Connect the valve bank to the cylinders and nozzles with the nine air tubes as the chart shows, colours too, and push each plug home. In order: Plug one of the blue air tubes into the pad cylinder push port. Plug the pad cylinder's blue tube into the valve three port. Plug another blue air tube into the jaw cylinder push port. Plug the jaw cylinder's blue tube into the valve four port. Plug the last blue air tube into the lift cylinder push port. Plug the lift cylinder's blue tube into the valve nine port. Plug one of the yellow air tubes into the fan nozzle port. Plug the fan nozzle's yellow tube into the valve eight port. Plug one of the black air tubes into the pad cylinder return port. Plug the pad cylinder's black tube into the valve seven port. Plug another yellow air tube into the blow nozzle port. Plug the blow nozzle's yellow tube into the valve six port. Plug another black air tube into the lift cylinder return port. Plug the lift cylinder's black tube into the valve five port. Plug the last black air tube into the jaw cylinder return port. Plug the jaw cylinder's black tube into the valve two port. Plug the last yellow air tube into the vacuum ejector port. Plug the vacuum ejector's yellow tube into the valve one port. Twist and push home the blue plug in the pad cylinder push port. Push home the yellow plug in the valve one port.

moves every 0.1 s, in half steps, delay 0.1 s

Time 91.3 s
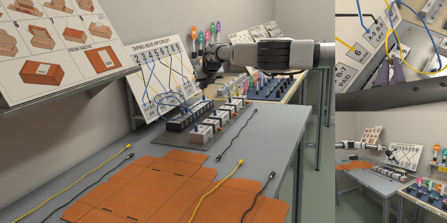C517 R531581586483571568597500524010e566531459

R499502503
R497506515
R495514531502500499500
R491524544
R489536548503498501500
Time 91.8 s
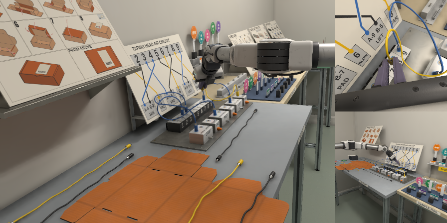C517 R530584592483571569597500524010e568534465

R491548536
R496554516
R498548504
R499540498
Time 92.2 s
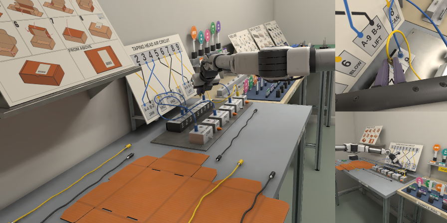C517 R529593597482570569597500525010e571541472

R500532500
R499530498
R499532498
R499534498
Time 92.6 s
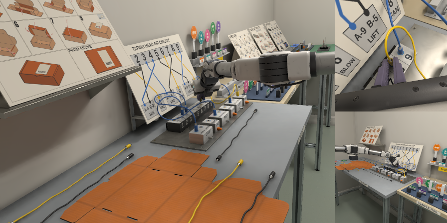C517 R529597597482569571597500525011e571543471

R498530501
R499524498
R499512498
R499500498
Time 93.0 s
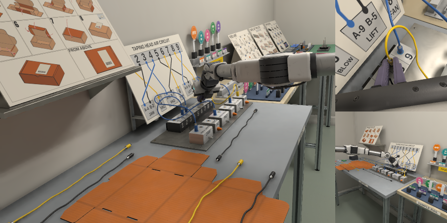C517 R529598597482568571597500524010e571544471

R499498498
hold
hold
R499498498499500498511
